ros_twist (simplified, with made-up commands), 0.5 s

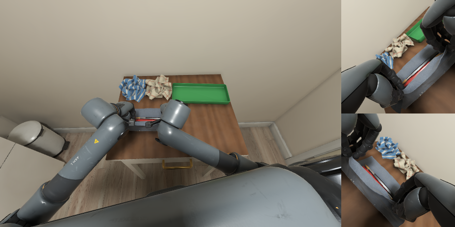R 432 -69 896, -6 0 -100, 100 -3 -6, 0, tips 17 41 122, 24 57 124, 6 57 124, -13 53 121. L 464 88 909, -5 2 -100, -93 35 5, 0, tips 17 -41 122, 24 -56 125, 6 -54 123, -13 -50 121. Base. Head -13 56. Camera 119 -16 1438, 54 -12 -83, -22 -98 0

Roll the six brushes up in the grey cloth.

right_twist: {linear: {x: -0.020, y: 0.003, z: -0.014}, angular: {x: 0.00, y: -0.08, z: 0.00}}
right_gripper: {position: 0.000}
right_thumb: {thumb_x: 0.000, thumb_y: 0.000, thumb_z: 0.000}
right_index: {index_x: 0.000, index_y: 0.000, index_z: 0.000}
right_middle: {middle_x: 0.000, middle_y: 0.000, middle_z: 0.000}
right_ring: {ring_x: 0.000, ring_y: 0.000, ring_z: 0.000}
left_twist: {linear: {x: -0.022, y: 0.005, z: -0.017}, angular: {x: -0.01, y: -0.06, z: 0.00}}
left_gripper: {position: 0.000}
left_thumb: {thumb_x: 0.000, thumb_y: 0.000, thumb_z: 0.000}
left_index: {index_x: 0.000, index_y: 0.000, index_z: 0.000}
left_middle: {middle_x: 0.000, middle_y: 0.000, middle_z: 0.000}
left_ring: {ring_x: 0.000, ring_y: 0.000, ring_z: 0.000}
cmd_vel: {linear: {x: 0.000, y: 0.000}, angular: {z: 0.000}}
head: {pan: 0.00, tilt: 0.00}
